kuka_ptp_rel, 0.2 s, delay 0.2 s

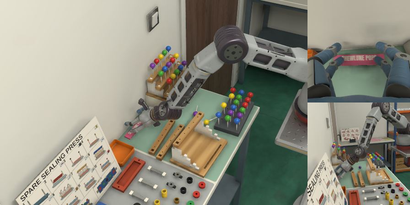R joints -34 58 90 -111 31 -130, 957 326 50, 77 -6 -64, -7 -100 1, 74, tips 19 -45 147, 18 45 147, -18 45 147, -18 -45 147. Torso joints 463. Base. Camera 158 1352 1350, 41 -61 -68, -86 -51 -7

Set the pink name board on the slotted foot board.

PTP_REL {A1 0.02, A2 0.86, A3 -0.59, A4 -0.43, A5 0.08, A6 0.48}
GRIP(73.9)
